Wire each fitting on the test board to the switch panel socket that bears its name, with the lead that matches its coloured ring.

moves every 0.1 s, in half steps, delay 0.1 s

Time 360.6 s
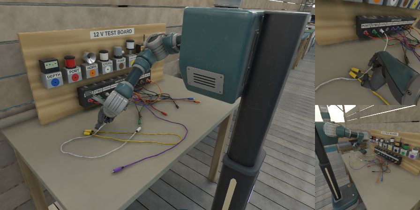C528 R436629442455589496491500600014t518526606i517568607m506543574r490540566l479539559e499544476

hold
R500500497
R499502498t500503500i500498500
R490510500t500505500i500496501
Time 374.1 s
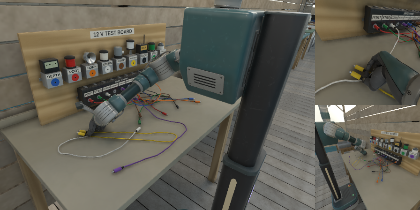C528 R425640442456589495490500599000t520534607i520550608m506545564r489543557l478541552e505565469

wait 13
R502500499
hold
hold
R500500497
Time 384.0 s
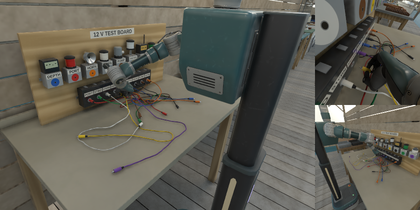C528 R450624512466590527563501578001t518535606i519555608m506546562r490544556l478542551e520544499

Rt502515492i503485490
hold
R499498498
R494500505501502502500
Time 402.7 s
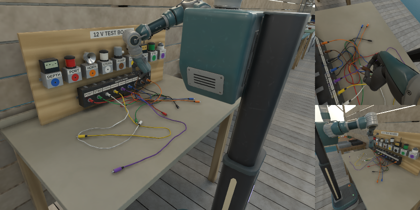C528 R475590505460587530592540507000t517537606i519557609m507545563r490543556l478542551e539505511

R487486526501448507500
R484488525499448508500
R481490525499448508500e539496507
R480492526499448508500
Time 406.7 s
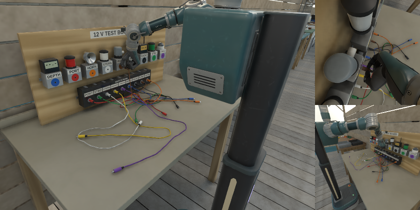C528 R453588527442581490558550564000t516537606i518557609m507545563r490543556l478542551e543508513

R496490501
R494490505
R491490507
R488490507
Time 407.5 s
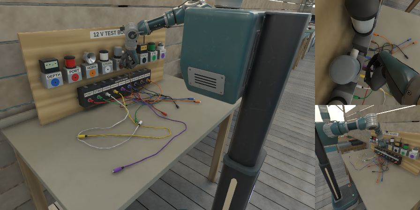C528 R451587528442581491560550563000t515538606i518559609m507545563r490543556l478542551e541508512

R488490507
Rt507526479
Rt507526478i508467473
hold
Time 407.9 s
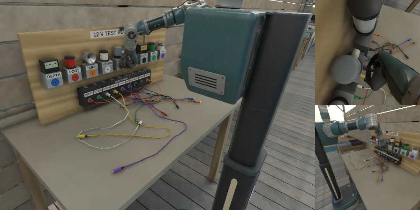C528 R451587528442581491560550563000t514539605i518560609m507545563r490543556l478542551e540508512

R492492503
R498492501
R503494498
R506496495
hold
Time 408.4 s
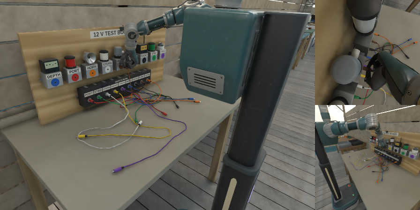C528 R451587528442581491560550563000t515539605i518559609m507545563r490543556l478542551e541508512

hold
Rt505522484i506473481
Rt502508495i502489495
Rt500499500i500501500
Rt500499499
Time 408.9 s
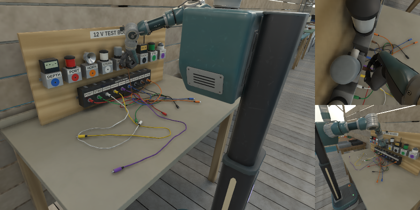C528 R451587528442581491560550563000t515538606i518559609m507545563r490543556l478542551e542508512

Rt500499499i500502499
Rt500498500i500502500
Rt500494500i499505499m500499502r500499501l500499501
Rt501492502i499506499m500499505r500500503l500500503
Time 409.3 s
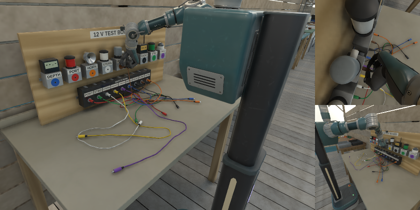C528 R452587528441581491559550563002t515536605i518561609m507545563r490543556l478542551e542507512

Rt501494501i499503499m500500506r500499504l500499504
Rt502497500m500500506r500498507l501497504
R503496495t501497500i500501500m500500505l501498505
R521480491m500499505r500499504
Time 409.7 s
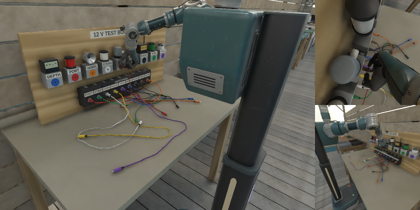C528 R452587528441581491559550563011t516529606i517566608m507545569r490541561l478540555e542508512

R542464485r500500502
R565458466502508499500t500499500r500500502l500500501
R573464447503518498500l500500501
R561476445503532495500e519474498
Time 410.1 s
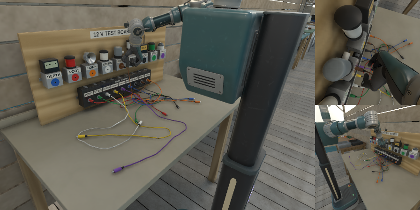C528 R459581525441581493561550562014t517527607i517567608m507544574r490540565l479539559e550504514

R540488453505546493500
R526496459504554492500
R526498462504556492500
R527500463504554492500
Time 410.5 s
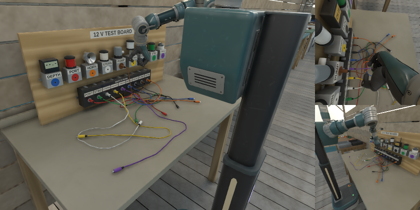C528 R470578516445583513578545542014t517526606i517567608m507544574r490540566l478539559e550500513

R528504465503554490500
R525510467503554490500
R525512470503554490500e461506490
R525518473501554492500e468510492
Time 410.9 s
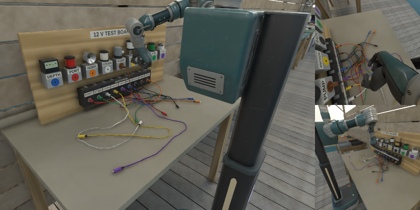C528 R476579510460585534591539509014t517526606i517567608m507544574r490540566l478539559e542500511

R524522476498554491500e468514492
R522526480498554491500e473522495
R519528482498554491500e478526497
R517532486498554491500
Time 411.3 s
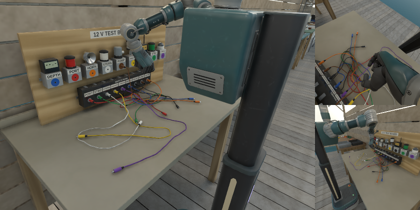C528 R482583506482587546590533473014t517526606i517567608m507544574r490540566l478539559e536502509

R516532488495554491500
R515532490494554492500
R515534493495554494500
R513536494495554494500
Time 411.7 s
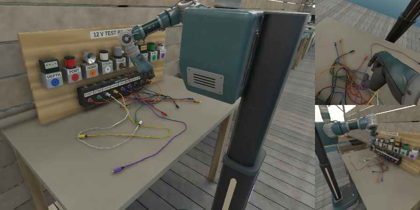C528 R486590504507588546574527439014t517526606i517567608m507544574r490540566l478539559e533508509

R513534494493554495500
R513534494493554495500
R516534495493554495500
R518536496492552496500
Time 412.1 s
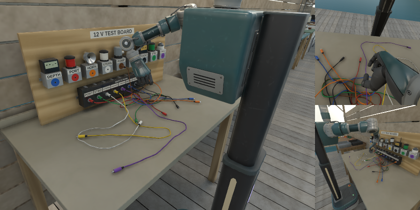C528 R490598503528589536545521413014t517526606i517567608m507544574r490540566l478539559e534516510

R516536498490552497500
R516534498490554497500
R516534498492554499500
R519534498492554499500e536526510
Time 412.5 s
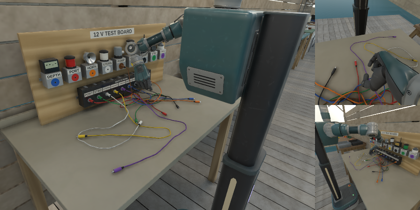C528 R494606502541590517509514401014t517526606i517567608m507544574r490540566l478539559e539523512

R520536497492554499500e540522509
R519536498491554502500
R519536498491554502500
R522534498492554503500
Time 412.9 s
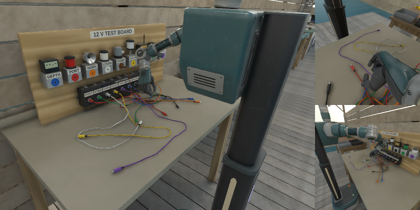C528 R498614501544590494470508405014t517526606i517567608m507544574r490540566l478539559e549527515

R523534497492552503500
R522534495494548505500
R520536497494542505500
R521538494495530504500
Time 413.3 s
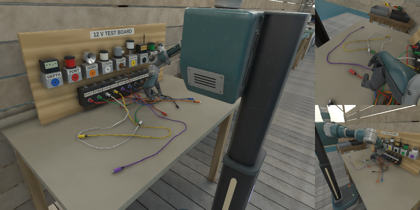C528 R502621500536590473436502423014t517526606i517567608m507544574r490540566l478539559e562532516

R519538492498516501500
R512522493500506500500
hold
R500498497501500502500
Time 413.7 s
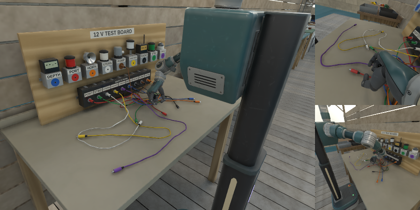C528 R506629499530589467425500433014t517526606i517567608m507544574r490540566l478539559e567536515

hold
hold
R510506490
R518514481
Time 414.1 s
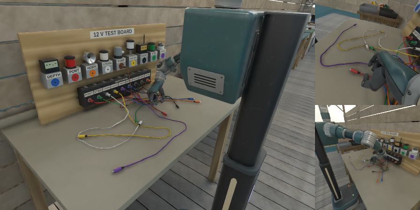C528 R506629499529590467425500433014t517526606i517567608m507544574r490540566l478539559e568535515

R526518472
R528520468
R525528470500498500500
R520532477
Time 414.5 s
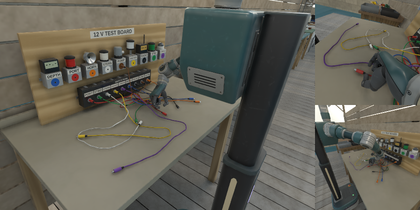C528 R511632494529590467425500433014t517526606i517567608m507544574r490540566l478539559e571536515

R513532484
R505528493
R500522497
R500516497
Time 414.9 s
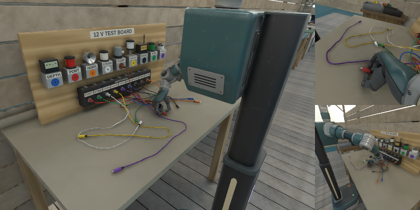C528 R514639491530590467426500433014t517526606i517567608m507544574r490540566l478539559e571540514

hold
Ri500501500
Rt500505500i501495500
hold
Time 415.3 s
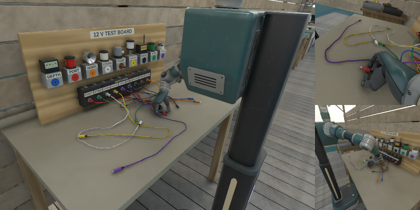C528 R513640492530590467426500433014t518526606i517567608m507544574r490540566l478539559e570541514

Ri500495500
Ri500495501
R502504496
Rt499502501i500495501
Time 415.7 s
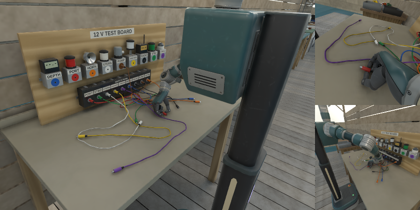C528 R513640492530590467426500433007t518531606i518562607m507544574r490540566l478539559e570541514

Rt499503501i500495500
Ri500495500
Rt499499500i500499500
Rt500503498i501496497m500500499r500500499l500500499
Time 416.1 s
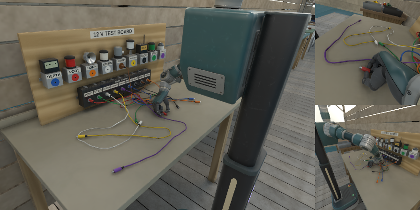C528 R513640491529590467426499433002t518533606i518557608m507544574r490540566l478539559e570541514

Rt500507496i501493495m500500497r500500497l501500497
Rt500510496i502491495
Rm500500497r500500497l501501497
Rt500509496i502490496m500500497r500500497
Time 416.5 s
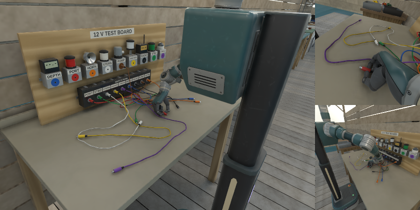C528 R513641492530590467426500433001t519534605i519557606m507544572r490540564l479539557e570541514

Rm500500497r500500497l500500498
Rm500500497r500500497l500500498
hold
Rm500500497r500501497l500501498
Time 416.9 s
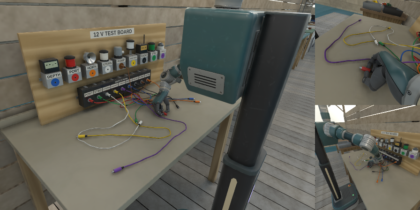C528 R513641492529590467426500433001t519535605i520557607m507544569r490540561l479540555e570541514

hold
Rm500500497l500501498
Rm500501498r499501498
R502500496t501517491i502483489r499501499
R502494496t503526482i505476480
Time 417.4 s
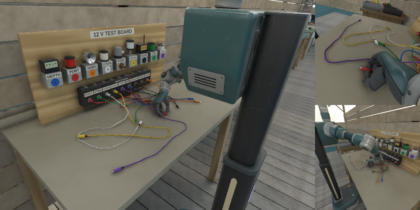C528 R513641492529590467426500433001t519535605i520557607m507544564r490541557l478541552e570541514

R502478496500498500500t504528479i506474477r500501500
R502452496502496499500i506473478m500500499r500501499
R498432494503482498500t503524484i506476483m500501498l500501499
R493422491505464496500t502520488i505479486m500501497r500501498l500501498e477454510
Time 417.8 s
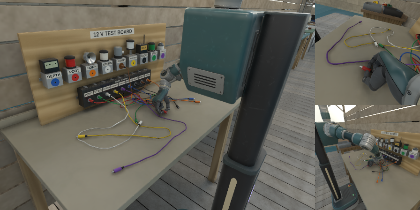C528 R514636491530590468427500432000t519536605i519557607m507545563r490542556l478541551e572538515

R484426487506450495500t501518490i504481488m500501498
R474434483509446495500t502521486i505478484m499500500
R465446474509446495500t503524483i506476481m500500501l500500501
R456456471509446498500t504527480i507474478r500500501
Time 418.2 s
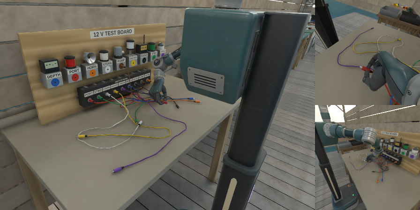C528 R511621490540590483452505412000t518536606i519556608m506546561r490543555l478542549e565529516

R448466467509444498500t504529478i507472476
R444472465509446498500m500499501
R443476463508446501500t504527479i507473477
R446476464508446501500t503523483i506476481m500500499r499501499l500500499
